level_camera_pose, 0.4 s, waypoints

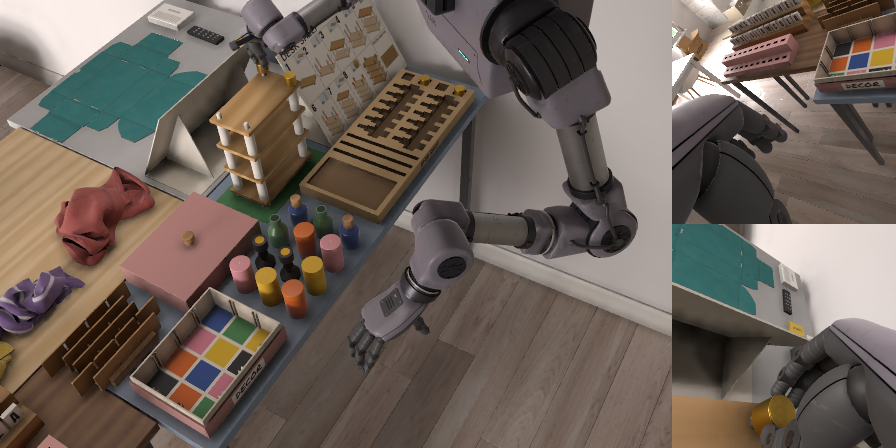R -290 1070 1507, 11 99 7, -47 -1 88, 23, tips 15 29 124, 22 67 125, 5 66 125, -12 42 56, -28 39 52. L -7 1055 671, 8 100 -5, 97 -7 23, 96, tips 15 12 123, 26 -105 124, 5 -106 125, -16 -106 122, -40 -102 103. Base. Camera 1377, -7 75 66, 100 9 0
R428767627511599507453499588023t500500500i500500500m500500500r500500500l500500500 L498764418508600495597493523096t500500500i500500500m500500500r500500500l500500500 B500500500

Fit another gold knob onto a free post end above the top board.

R428770627511599507453499588008t501514496i499493498m500493498r500500501
